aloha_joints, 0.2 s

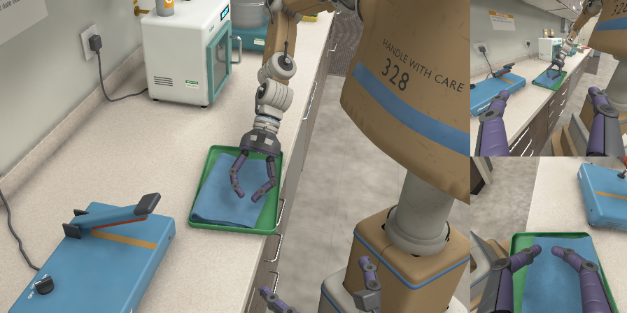R joints -24 66 -35 128 1 -23 118, 273 -250 64, 58 45 -68, 71 -70 13, 15, tips 0 -20 144, 0 12 144. L joints 61 42 -72 76 -55 55 121, 377 115 241, -23 -95 -20, -97 22 7, 126, tips 0 75 146, 0 -74 147. Torso joints 673. Camera 671 411 765, -39 -69 -61, -87 49 0
[1.067, 0.735, -1.251, 1.333, -0.954, 0.955, 2.105, 1.00, 0.000, 0.075, 0.146, 0.000, -0.074, 0.147, -0.417, 1.159, -0.612, 2.240, 0.025, -0.407, 2.066, 0.12, 0.000, -0.020, 0.144, 0.000, 0.012, 0.144, 0.673]

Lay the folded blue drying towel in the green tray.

[1.067, 0.735, -1.251, 1.333, -0.954, 0.955, 2.105, 1.00, 0.000, 0.075, 0.146, 0.000, -0.074, 0.147, -0.421, 1.119, -0.623, 2.242, 0.046, -0.436, 2.007, 0.18, 0.000, -0.021, 0.146, 0.000, 0.021, 0.147, 0.673]
